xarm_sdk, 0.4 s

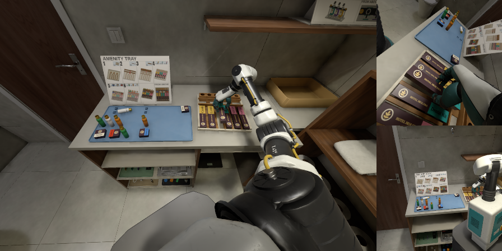R 451 -520 83, -7 -12 -99, 54 83 -14, 27, tips 15 27 124, 22 69 127, 3 69 128, -10 40 66, -21 39 60. Base. Head -32 47. Camera 82 -48 579, 55 -36 -76, -52 -85 2
arm.set_servo_cartesian([450.7, -520.2, 82.7, -171.9, 0.2, 146.7])
arm.set_gripper_position(238)
arm.move_thumb(15.2, 27.1, 124.2)
arm.move_index(21.7, 69.5, 126.7)
arm.move_middle(2.8, 68.6, 128.2)
arm.move_ring(-9.8, 40.1, 66.1)
arm.move_little(-21.3, 39.1, 59.9)
base.move(0.0, 0.0, 0.0)
head.move(-31.6, 46.7)

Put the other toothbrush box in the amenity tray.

arm.set_servo_cartesian([449.7, -517.5, 76.1, -175.9, 1.3, 148.4])
arm.set_gripper_position(110)
arm.move_thumb(14.8, 31.1, 123.4)
arm.move_index(21.5, 67.9, 126.5)
arm.move_middle(2.3, 66.0, 127.2)
arm.move_ring(-9.8, 40.1, 65.3)
arm.move_little(-21.0, 39.1, 60.0)
base.move(0.0, 0.2, 0.0)
